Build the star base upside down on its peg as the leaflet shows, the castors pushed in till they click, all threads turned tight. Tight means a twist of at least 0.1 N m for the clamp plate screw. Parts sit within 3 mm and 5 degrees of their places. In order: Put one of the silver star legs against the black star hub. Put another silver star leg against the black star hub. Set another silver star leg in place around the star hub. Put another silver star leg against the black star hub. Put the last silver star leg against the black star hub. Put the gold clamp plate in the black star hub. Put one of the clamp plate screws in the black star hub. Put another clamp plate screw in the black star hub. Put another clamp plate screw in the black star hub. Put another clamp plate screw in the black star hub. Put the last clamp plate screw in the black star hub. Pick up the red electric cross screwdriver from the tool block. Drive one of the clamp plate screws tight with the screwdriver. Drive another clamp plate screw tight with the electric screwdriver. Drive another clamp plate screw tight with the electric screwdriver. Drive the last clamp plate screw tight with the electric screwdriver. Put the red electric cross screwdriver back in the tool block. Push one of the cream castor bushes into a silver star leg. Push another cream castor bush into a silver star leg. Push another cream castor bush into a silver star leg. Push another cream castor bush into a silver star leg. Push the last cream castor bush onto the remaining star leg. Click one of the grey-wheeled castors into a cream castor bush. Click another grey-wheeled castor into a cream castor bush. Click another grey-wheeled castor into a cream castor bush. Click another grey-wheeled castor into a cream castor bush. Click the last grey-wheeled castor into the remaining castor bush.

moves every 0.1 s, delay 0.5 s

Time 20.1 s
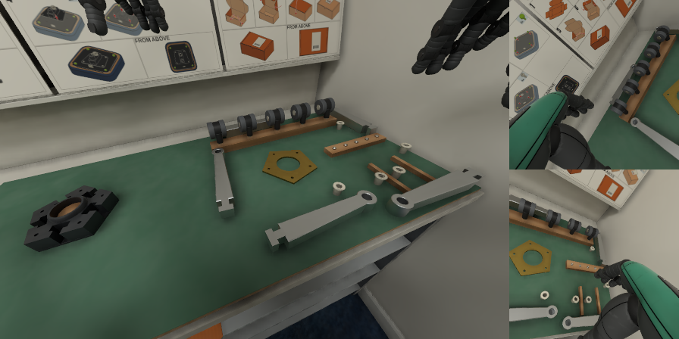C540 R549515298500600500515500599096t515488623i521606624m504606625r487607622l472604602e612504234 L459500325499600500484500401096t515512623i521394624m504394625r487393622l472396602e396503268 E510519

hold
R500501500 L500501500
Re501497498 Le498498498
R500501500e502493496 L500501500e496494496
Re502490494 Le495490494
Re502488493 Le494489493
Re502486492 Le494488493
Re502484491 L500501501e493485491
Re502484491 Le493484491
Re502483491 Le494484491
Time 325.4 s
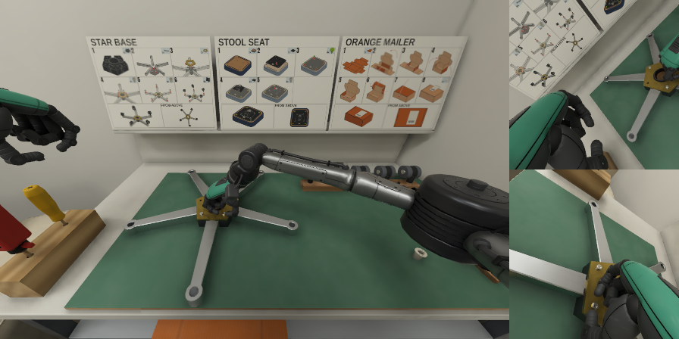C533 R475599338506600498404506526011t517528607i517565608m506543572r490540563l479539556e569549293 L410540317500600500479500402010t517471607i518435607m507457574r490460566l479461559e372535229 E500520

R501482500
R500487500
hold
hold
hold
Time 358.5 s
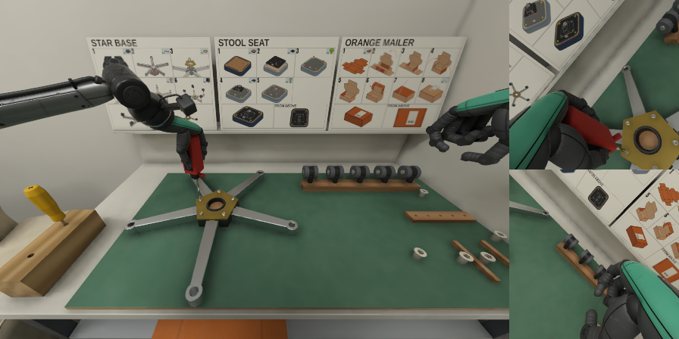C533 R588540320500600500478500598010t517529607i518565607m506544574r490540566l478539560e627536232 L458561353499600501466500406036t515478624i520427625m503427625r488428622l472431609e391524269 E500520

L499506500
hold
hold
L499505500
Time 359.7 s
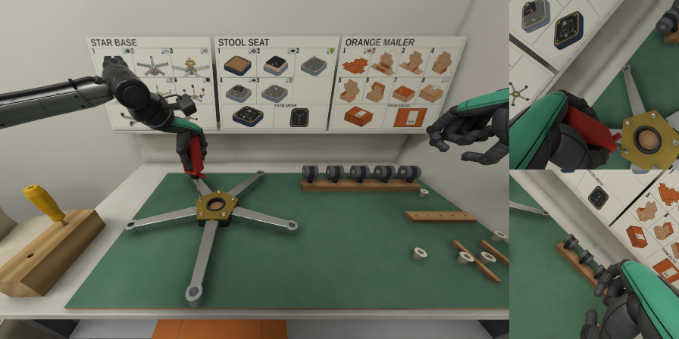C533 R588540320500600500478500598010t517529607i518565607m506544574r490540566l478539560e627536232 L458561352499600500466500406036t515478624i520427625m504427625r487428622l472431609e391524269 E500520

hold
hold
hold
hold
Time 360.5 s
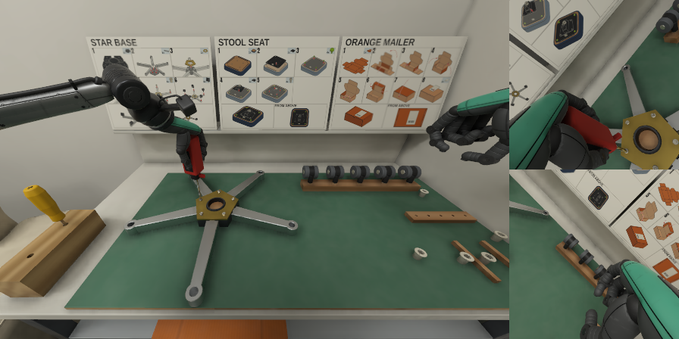C533 R588540320500600500478500598010t517529607i518565607m506544574r490540566l478539560e627536232 L458561352499600500466500406036t515478624i520427625m504427625r487428622l472431609e391524269 E500520

hold
hold
hold
L500503500
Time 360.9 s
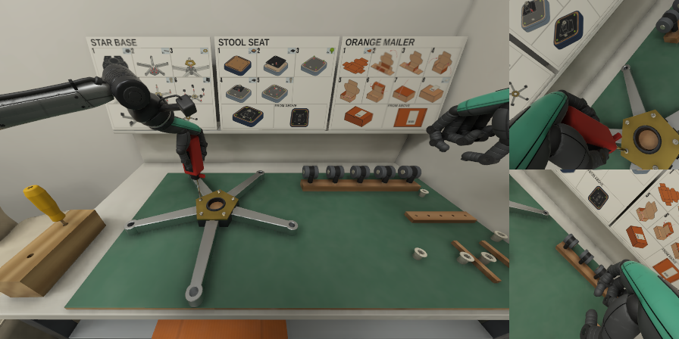C533 R588540320500600500478500598010t517529607i518565607m506544574r490540566l478539560e627536232 L458561352500600500466500406036t515478624i520427625m504427625r487428622l472431609e391524269 E500520

hold
hold
hold
hold
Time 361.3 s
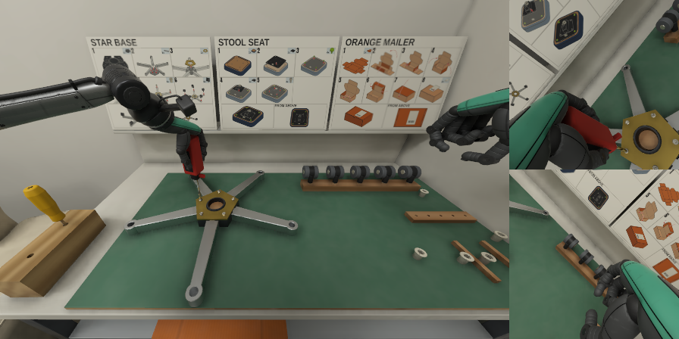C533 R588540320500600500478500598010t517529607i518565607m506544574r490540566l478539560e627536232 L458561352500600500466500406036t515478624i520427625m504427625r487428622l472431609e391524269 E500520

hold
hold
hold
hold
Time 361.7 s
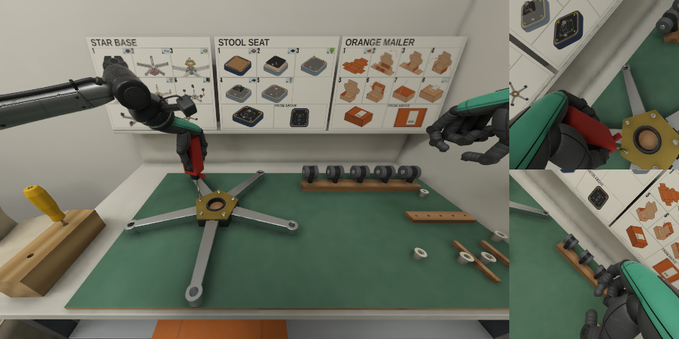C533 R588540320500600500478500598010t517529607i518565607m506544574r490540566l478539560e627536232 L458561353499600500466500406036t515478624i520427625m504427625r487428622l472431609e391524269 E500520

hold
hold
hold
hold
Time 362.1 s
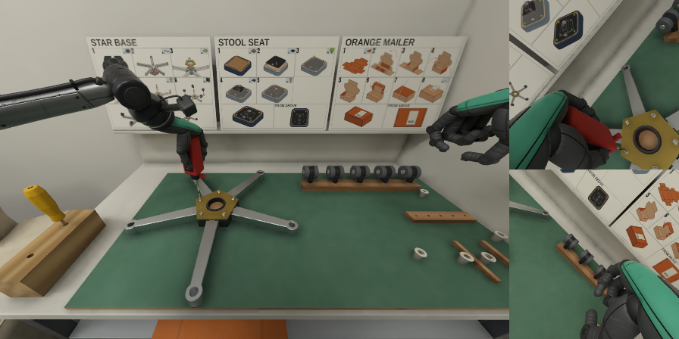C533 R588540320500600500478500598010t517529607i518565607m506544574r490540566l478539560e627536232 L458561353499600500466500406036t515478624i520427625m504427625r487428622l472431609e391524269 E500520

hold
hold
hold
hold
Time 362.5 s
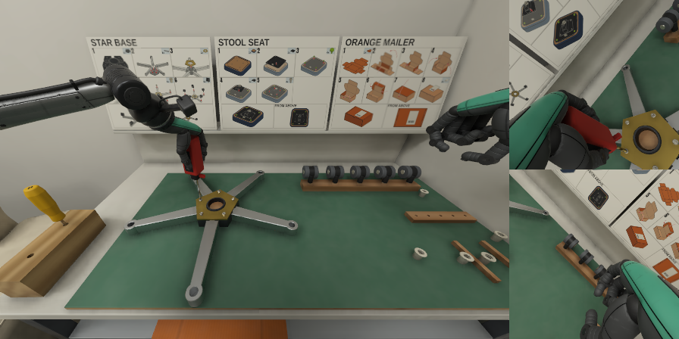C533 R588540320500600500478500598010t517529607i518565607m506544574r490540566l478539560e627536232 L458561353499600500466500406036t515478624i520427625m504427625r487428622l472431609e391524269 E500520

hold
hold
L499503500
hold
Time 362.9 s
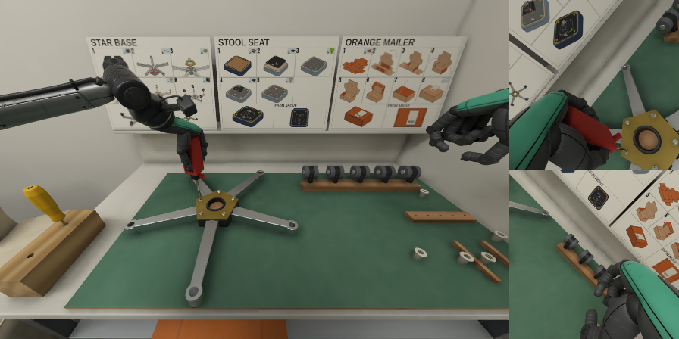C533 R588540320500600500478500598010t517529607i518565607m506544574r490540566l478539560e627536232 L458562353499600500466500406036t515478624i520427625m504427625r487428622l472431609e391524269 E500520

hold
hold
hold
hold
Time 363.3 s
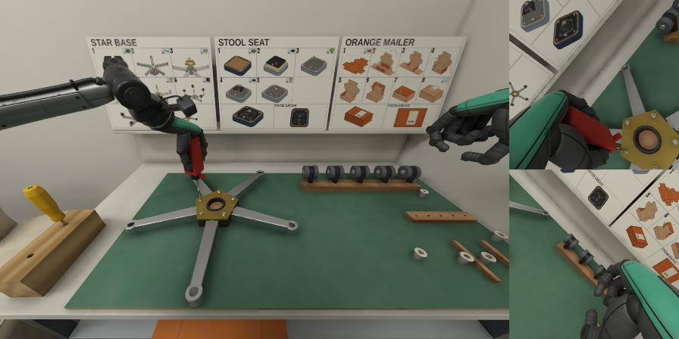C533 R588540320500600500478500598010t517529607i518565607m506544574r490540566l478539560e627536232 L458562353499600500466500406036t515478624i520427625m504427625r487428622l472431609e391524269 E500520

hold
hold
hold
L501503499
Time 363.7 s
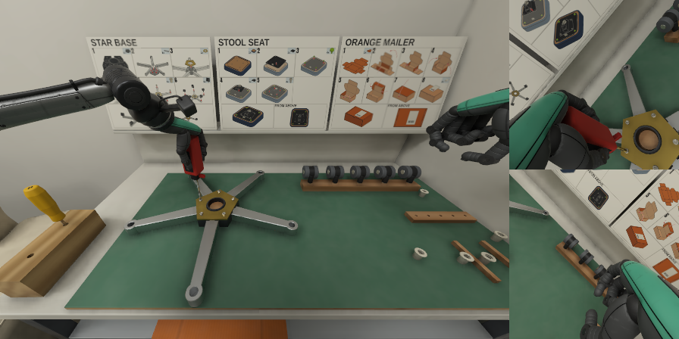C533 R588540320500600500478500598010t517529607i518565607m506544574r490540566l478539560e627536232 L458562353499600500466500406036t516478624i520427625m504428625r487428622l472431609e391524269 E500520

Lt496459483i501528491m501512496r501504499
hold
Lt491459482i502530490r500502500
hold
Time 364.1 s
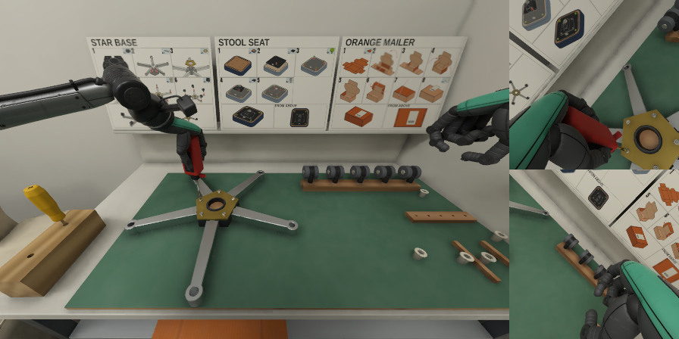C533 R588540320500600500478500598010t517529607i518565607m506544574r490540566l478539560e627536232 L458562353499600500467500406035t519478624i520427625m503429625r487430621l472431609e391524269 E500520

Lt488459482
L503503499499502499500
L503501499499497499500
L502499500499491500500t487459482m502511496r500502500
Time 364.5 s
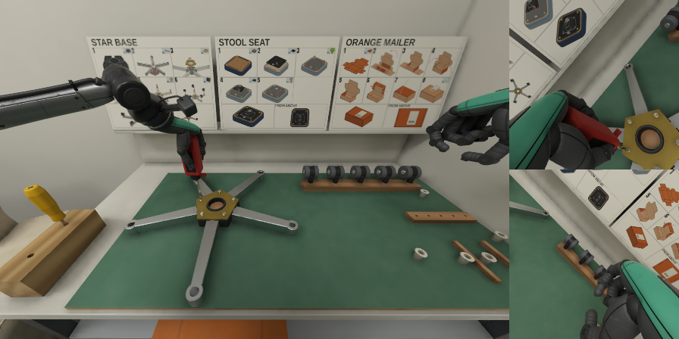C533 R588540320500600500478500598010t517529607i518565607m506544574r490540566l478539560e628536232 L458562353499600501468500405034t524477624i519426625m503430624r488433621l472431609e391524269 E500520

L502499500499488500500
L502498501499486500500
L501497501499485500500t490459482i500528491r501506499e507492504
L500497501500486500500
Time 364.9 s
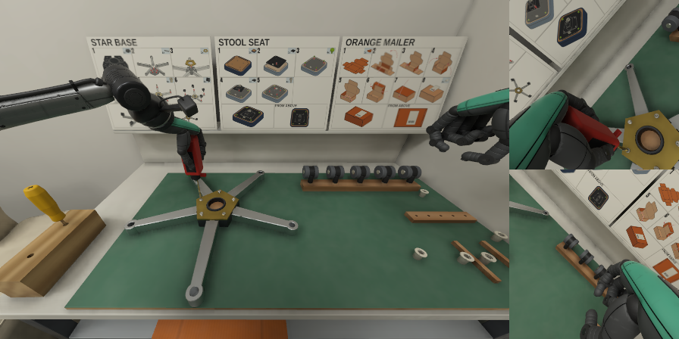C533 R588540320500600500478500598010t517529607i518565607m506544574r490540566l478539560e627536232 L458562353500600501470501405034t523477624i520426625m503430624r487433621l472431609e391524269 E500520

L500496501500488500500
L500495500500490500500i498525491r500509497
L500495499500494501500t499458483i498524492
L500495499499498501500
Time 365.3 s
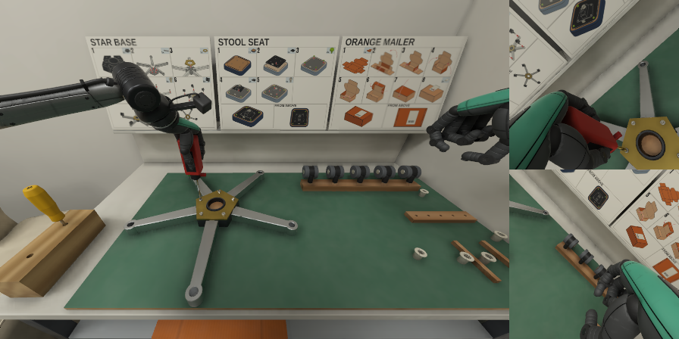C533 R588540320500600500478500598010t517529607i518565607m506544574r490540566l478539560e627536232 L458561353500600500491500400036t516478624i522427625m504428625r487429622l472431609e393523270 E500520

L500496499t504459483r500510497
hold
Lt507459484r500510498
hold
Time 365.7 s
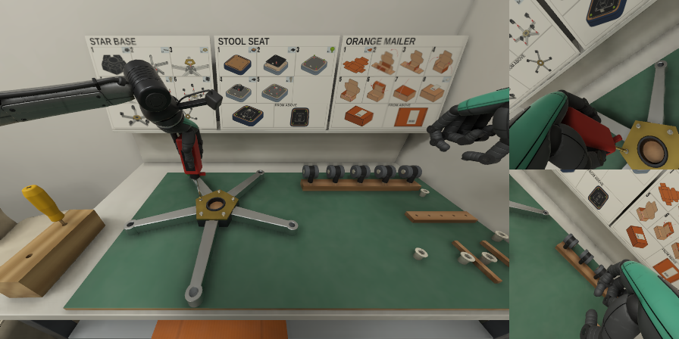C533 R588540320500600500478500598010t517529607i518565607m506544574r490540566l478539560e627536232 L458561353500600500509500400036t509478624i522429625m505427625r488425623l472431609e396520271 E500520

Lt508458483r500509498
hold
hold
L500499498t508458483
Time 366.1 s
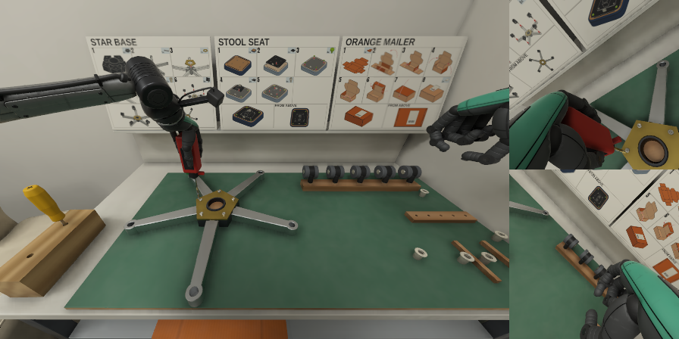C533 R588540320500600500478500598010t517529607i518565607m506544574r490540566l478539560e627536232 L458560354500600499509499400036t507478624i523429625m505427625r488424622l472431609e396520272 E500520

hold
hold
Lt508458483
hold
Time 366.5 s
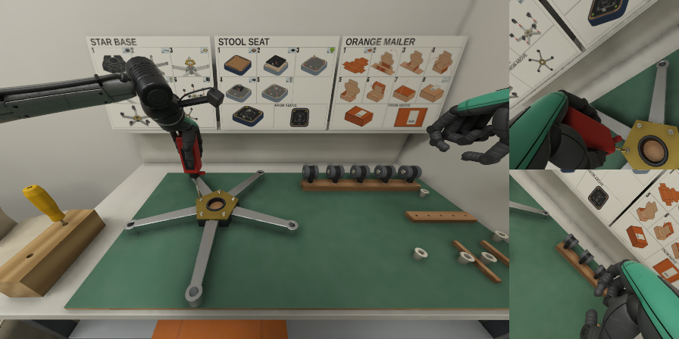C533 R588540320500600500478500598010t517529607i518565607m506544574r490540566l478539560e627536232 L458560354500600499509499400036t510478624i523429625m505427625r488425622l472431609e396520272 E500520

L504494497500502500500
L512487491500507500500
L520485484501512500500t507457482e500493497
L527490479501516499500e499495497
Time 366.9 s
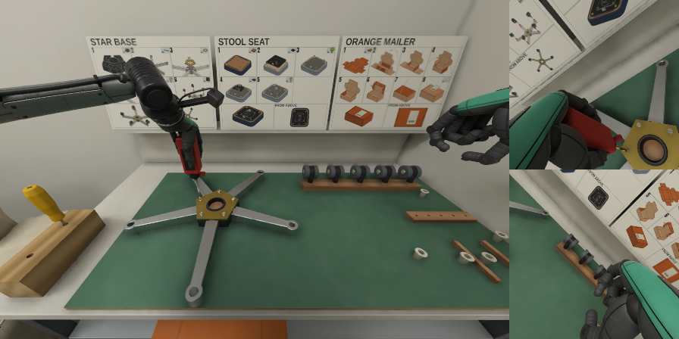C533 R588540320500600500478500598010t517529607i518565607m506544574r490540566l478539560e627536232 L458560353500600499509499400036t511479624i523429625m505427625r487426622l472431609e396520272 E500520

L530495476500518499500t508457482i497525491e499500499
L531499476499519499500e500500500
L528501479499517499500
L523503483500513499500
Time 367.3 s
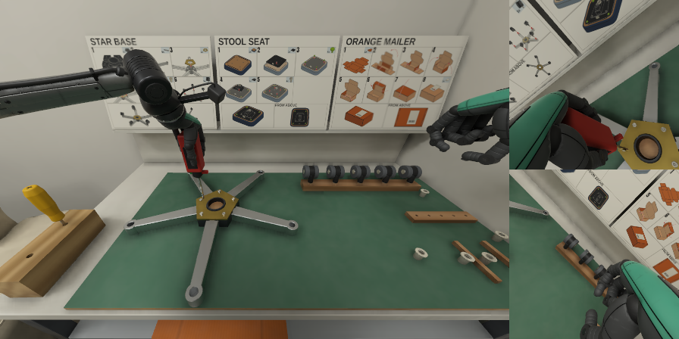C533 R588540320500600500478500598010t517529607i518565607m506544574r490540566l478539560e627536232 L462557351500600499502499400036t513479624i523429625m505427625r487426622l472431609e396519272 E500520

L514504488500508500500
L505502495500504500500
L501499499
Lt503458482i500527491m500513495r501505499
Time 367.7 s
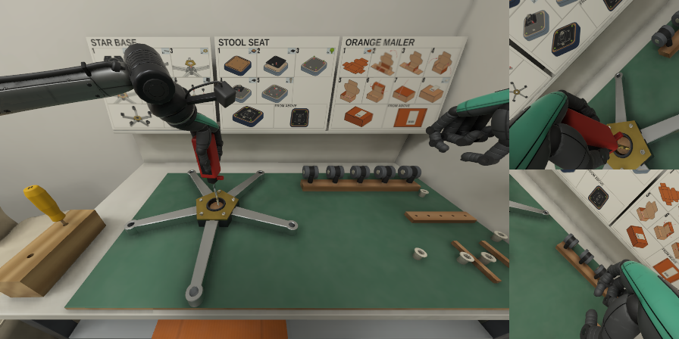C533 R588540320500600500478500598010t517529607i518565607m506544574r490540566l478539560e627536232 L474556341501600499476499403036t516478624i520428625m504428625r487428621l472431609e396518271 E500520

hold
L498500500
L495501500
L492502501
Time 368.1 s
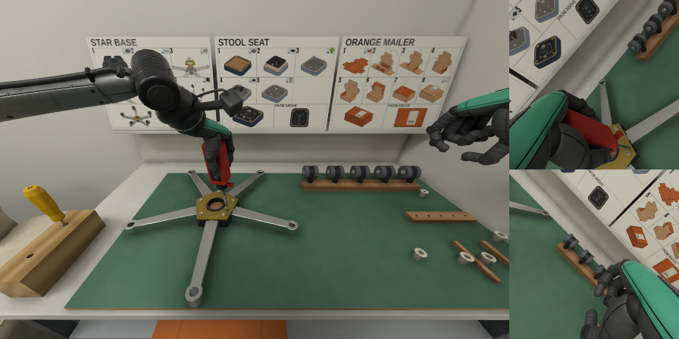C533 R588540320500600500478500598010t517529607i518565607m506544574r490540566l478539560e627536232 L479558337501600499466499406036t517478624i520427625m504428625r487429621l472431609e396519272 E500520

L492502501
L494501500t502458483i501527491
hold
hold
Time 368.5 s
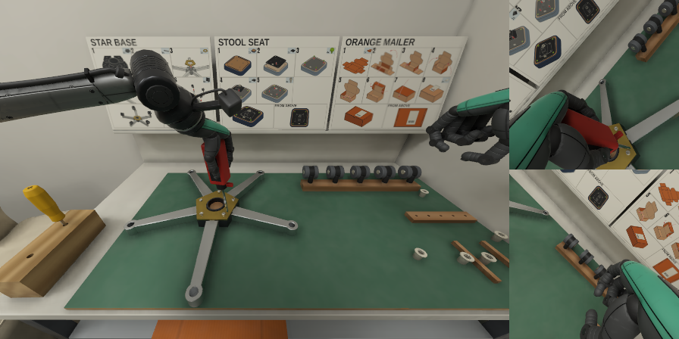C533 R588540320500600500478500598010t517529607i518565607m506544574r490540566l478539560e627536232 L479558337501600499466499406036t517478624i520427625m504428625r488429621l472431609e396519272 E500520

hold
L500500500
L500502500
L500504499
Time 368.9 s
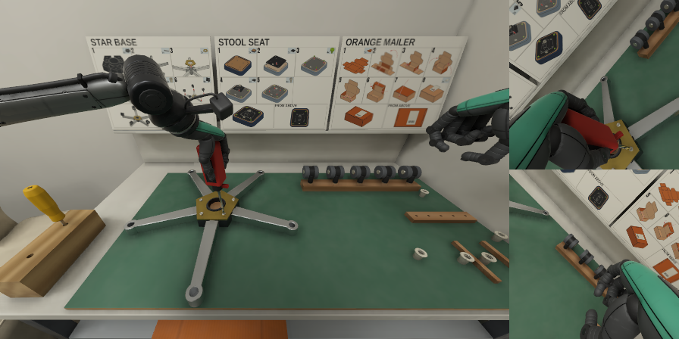C533 R588540320500600500478500598010t517529607i518565607m506544574r490540566l478539560e627536232 L476559338501600499466499406036t517478624i521428625m504428625r488429622l472431609e394520270 E500520

L500504499
L500506499
L500508500
L500509500
L499509500
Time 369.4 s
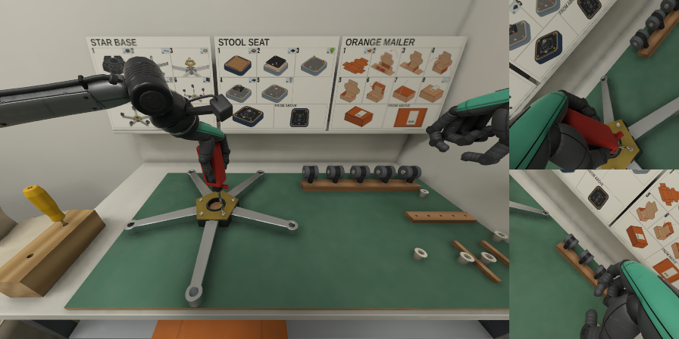C533 R588540320500600500478500598010t517529607i518565607m506544574r490540566l478539560e627536232 L476560338501600499466499406036t517478624i522428625m504428625r488429622l472431609e394521270 E500520

L499509500t501458483
hold
hold
L499509500
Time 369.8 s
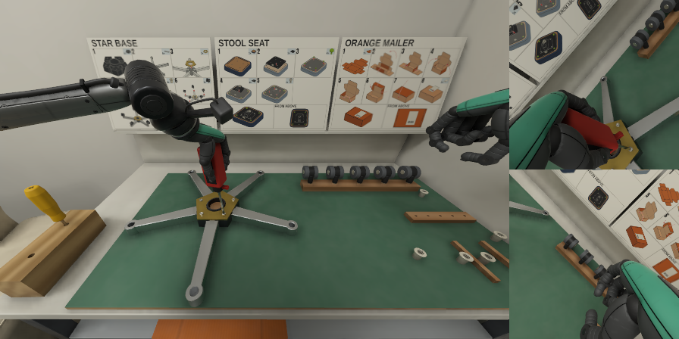C533 R588540320500600500478500598010t517529607i518565607m506544574r490540566l478539560e627536232 L476560338501600500466500406036t517478624i522428625m504428625r488429622l472431609e394521271 E500520

L499509500
hold
hold
hold
